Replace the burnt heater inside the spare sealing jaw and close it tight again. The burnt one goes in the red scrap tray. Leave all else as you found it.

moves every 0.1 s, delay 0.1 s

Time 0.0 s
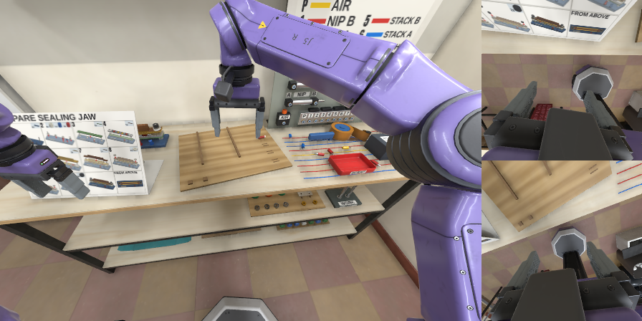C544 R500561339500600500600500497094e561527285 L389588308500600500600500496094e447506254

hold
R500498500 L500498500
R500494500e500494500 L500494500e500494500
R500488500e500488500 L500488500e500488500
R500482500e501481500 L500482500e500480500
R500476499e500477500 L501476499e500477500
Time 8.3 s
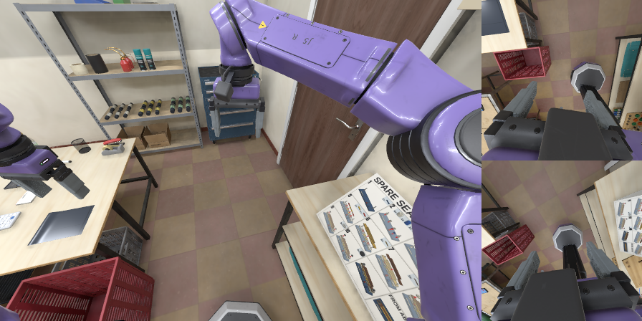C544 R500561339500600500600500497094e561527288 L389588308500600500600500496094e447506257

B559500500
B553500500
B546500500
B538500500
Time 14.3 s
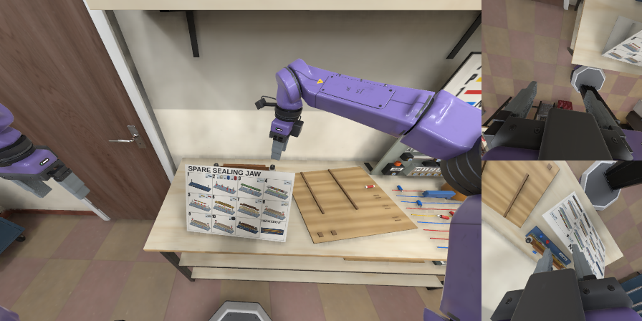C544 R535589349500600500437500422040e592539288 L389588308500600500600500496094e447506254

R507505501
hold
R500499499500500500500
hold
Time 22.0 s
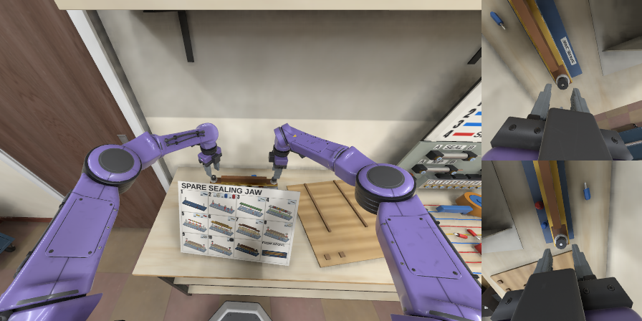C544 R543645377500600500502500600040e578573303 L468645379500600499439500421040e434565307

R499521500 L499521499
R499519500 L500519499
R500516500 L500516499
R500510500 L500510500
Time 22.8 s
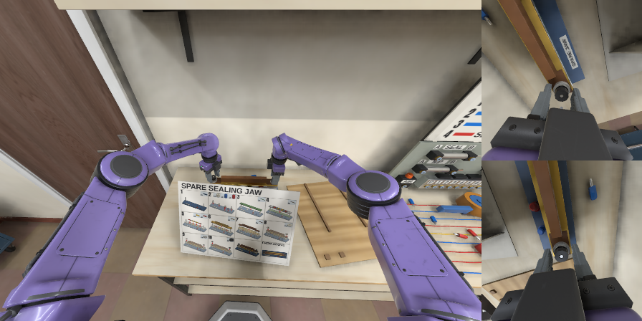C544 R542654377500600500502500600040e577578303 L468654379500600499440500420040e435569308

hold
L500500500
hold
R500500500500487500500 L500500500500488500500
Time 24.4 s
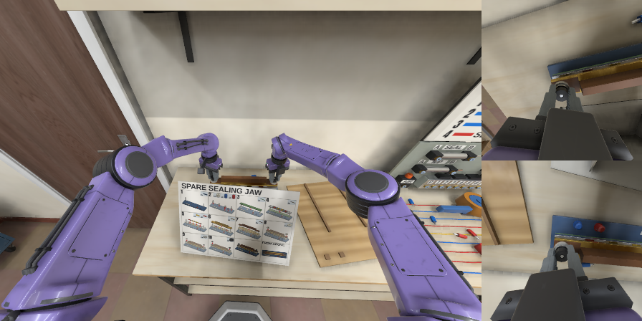C544 R543655377500600500412500453023e576577304 L468655379500600500597499475024e443563308

R500499501500435501500 L500500500500438500500
R500499501500435501500 L500500500500438500500
R499499501500435501500 L500500500500438501500
R499499501500434501500 L500500500500438501500
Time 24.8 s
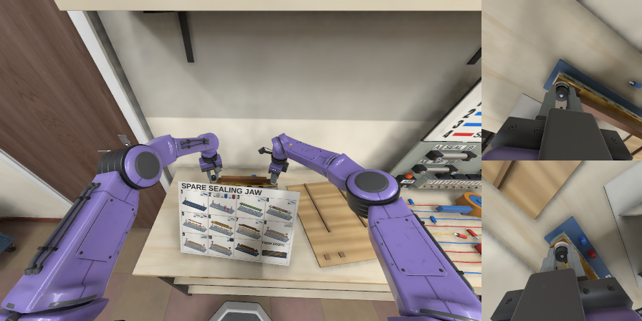C544 R543654377500600500473500404023e576577304 L468655379501600500586499551024e447561307

R499499501500434501500 L500499500500438501500
R499499500500434501500 L500499500500438500500
R499499500500435500500 L500499500500439500500
R500499500500435500500 L500499500500439500500
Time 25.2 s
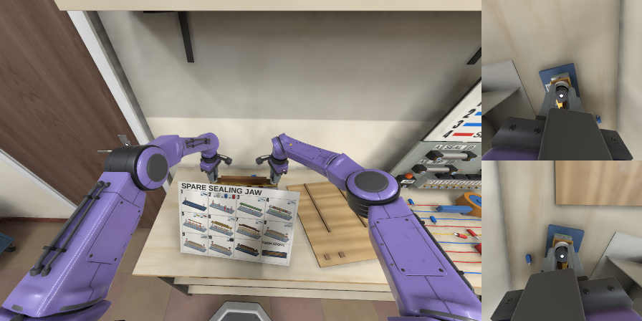C544 R543654377500600500553500415023e576577304 L467654379500600500526500597024e451560306

R500499500500435500500 L500499500500438500500
R500499500500447500500 L500499500500449500500
R500499500500469500500 L500499500500470501500
R500500500500488500500
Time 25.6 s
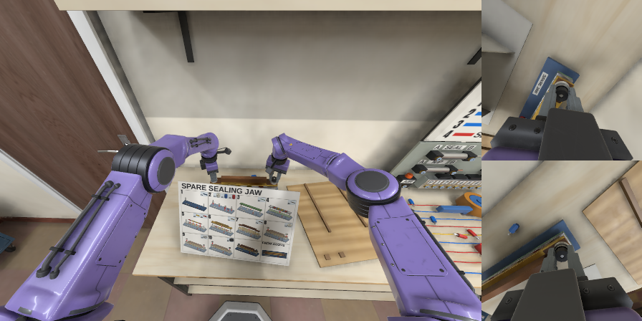C544 R543654377500600500596500472023e576576304 L468654378500600500457500590024e455560305

hold
L500500500500500500500
hold
R500500500500500500514 L500500500500500500514
R500500500500500500509 L500500500500500500509
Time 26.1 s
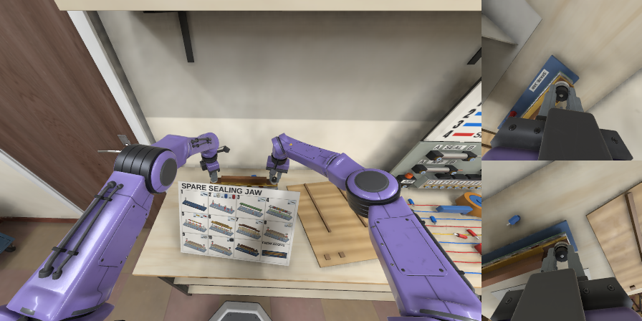C544 R543654377500600500597500477029e576577304 L468654379500600500453500588024e455560306

hold
hold
hold
hold
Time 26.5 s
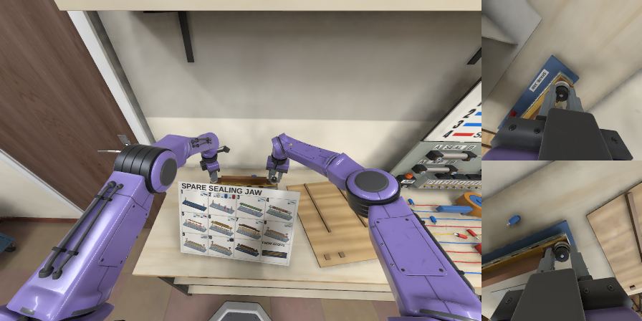C544 R543654377500600500597500477032e576577304 L468654379500600500453500588024e455560306

hold
hold
R500499500500512500500 L500499500500512500500e494500501
R500499500500534500500 L500499500500534500500
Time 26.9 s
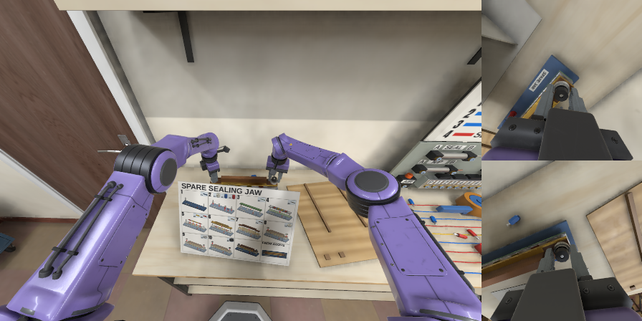C544 R543654377500600500595500469032e576576304 L468654379500600500461500592033e455560306

R500499500500553500500 L500500500500553500500
R499500500500562500500 L500500500500562500500
R500500500500564500500 L500500500500564500500
R500500500500564500500 L500500500500564500500
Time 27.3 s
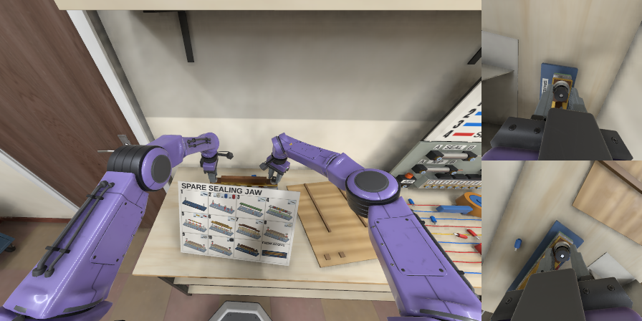C544 R543654377500600500557500418032e576577304 L468654379500600500525500597033e451560306

R500500499500564500500 L500500499500564500500
R500500499500564500500 L500500499499564500500
R500500500500565500500 L499500499499565500500
R500500500500565500500 L500500500499565500500
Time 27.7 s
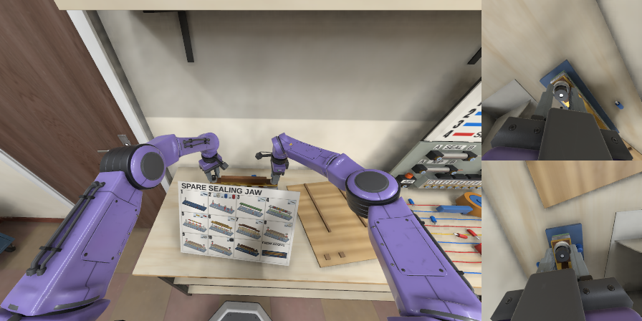C544 R543654377500600500480500402032e576577304 L468654378500600500587500549033e447561307

R499500500500565500500 L500500500500564500500e485505502
R500500500500564500500 L500500500500564500500
R500500500500564500500 L500500500500564499500
R500500500500564500500 L500500500500564499500
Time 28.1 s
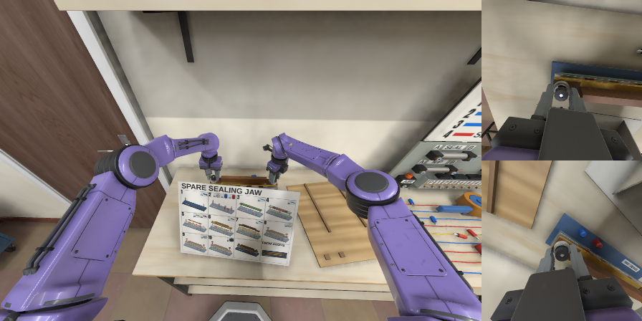C544 R543654377500600500415500447032e576578304 L468655378500600500596500470033e442563307

R500500500500564500500 L500499500500564500500
R500499500500564500500 L500500500500564500500
R500499499500565500500 L500500499500564500500
R500500499500565500500 L500500500500564500500
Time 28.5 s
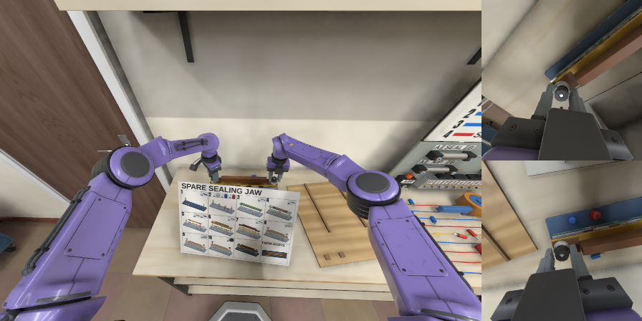C544 R543654377499600500403499525032e577578303 L468654379500600499545499411033e439565308

R500500500500565499500 L500499500500565500500e490509501
R500500500500564499500 L500500500500565500500
R500499500500564500500 L500500500500564500500
R500500500500564500500 L499500500500564500500
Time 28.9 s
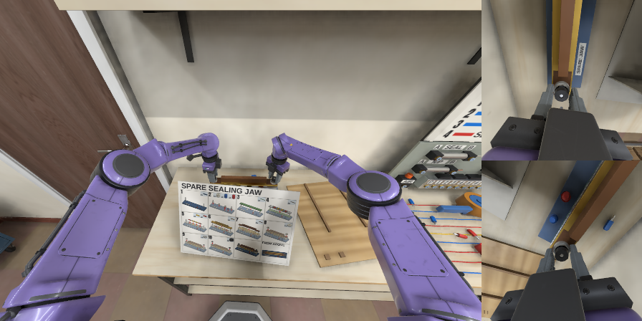C544 R543654377500600501451500587032e577578303 L468654379500600499466499406033e435568308

R500500500500565500500e499497499 L500500499500564500500
R500500500499565500500 L500500500500564500500
R500499500500565500500 L500500500500564499500e492509500
R500500500500564500500 L500501500500564499500
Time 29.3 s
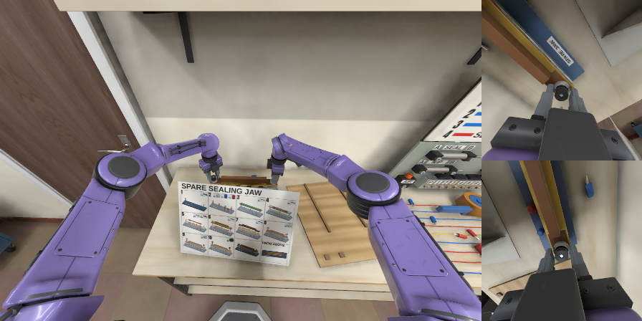C544 R543654377500600500530500596032e577578304 L468655379500600500409500459033e433571308

R500500499500564500500 L500500500500564500500
R500500499500564500500 L501500500500565500500
R500500499500552500500 L500500500500553500500e495507499
R500500500500531500500 L499500500500531500500
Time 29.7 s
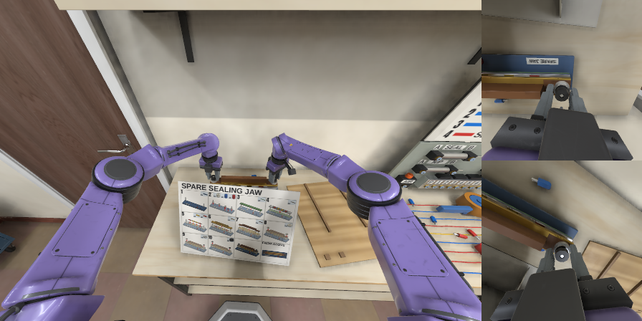C544 R542654377500600500590499543032e577578303 L468654379500600500408500540033e431573308

hold
hold
hold
R500500500500500501481 L501499500500500500481
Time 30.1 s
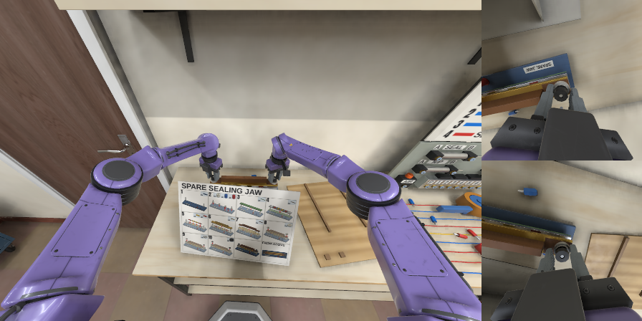C544 R543654377500600500592500538032e577578303 L467654379500600500410500544033e431574308

hold
R500499500500500500500 L500499500
hold
R500499500500496500500 L500499500500496500500
R500499500500477500500 L500499500500477500500
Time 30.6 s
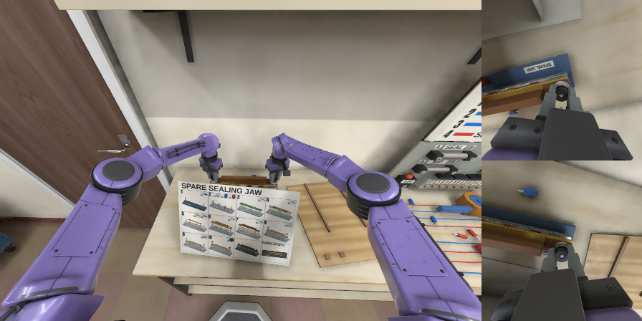C544 R543654377500600500592500539023e577578303 L467654378500600500410500545024e431574308

R500499500500456500500 L500499500500456500500
R500499500500441500500 L500499500500441500500e503495500
R500499500500437500500 L500499500500437500500
R501499500500436500500 L500499500500436500500
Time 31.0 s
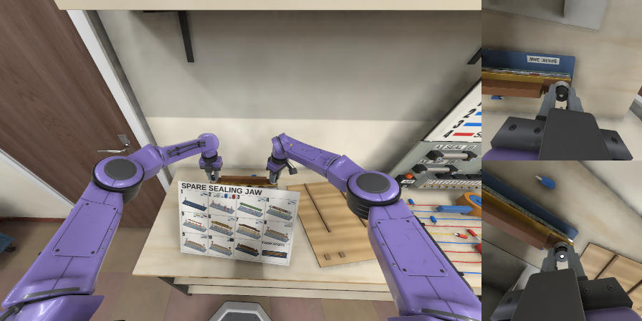C544 R542654377500600500551500586023e577578303 L468654379500600499402500482024e432572308

R501499500500436500500 L500499500500435500500
R501499500500436500500 L500499500500435500500
R501499500500435500500 L500499500500435501500
R501499501500435500500 L500499500500436501500
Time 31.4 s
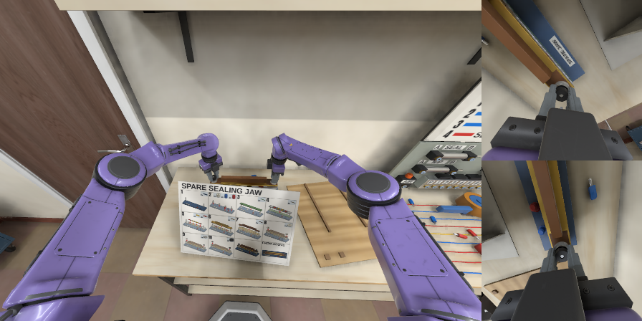C544 R542654377500600500484500599023e577578303 L468654379501600499437500423024e435569308

R501499501500435500500 L500499500500436501500e508493500
R501499501500436500500 L500499500500436501500
R501499501500436500500 L500499500500436501500
R500499501500436500500 L500499500500436501500
